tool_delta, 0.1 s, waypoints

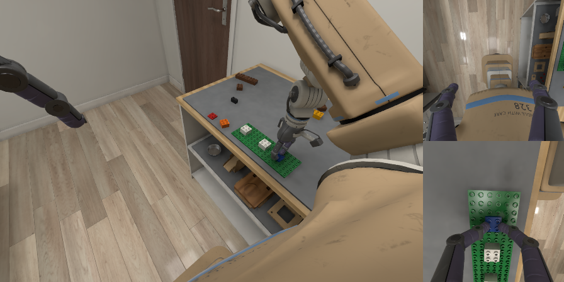R 233 474 367, 0 100 0, -79 0 -61, 14, tips 0 -15 146, 0 16 147. L -198 111 88, 0 100 0, 79 0 62, 126, tips 0 75 146, 0 -74 147. Base. Head -38 48. Camera 510, 0 74 67, 100 0 0

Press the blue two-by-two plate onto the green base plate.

R500500499500500499510t500488499i500508499 L500500500500500500500 B499500500
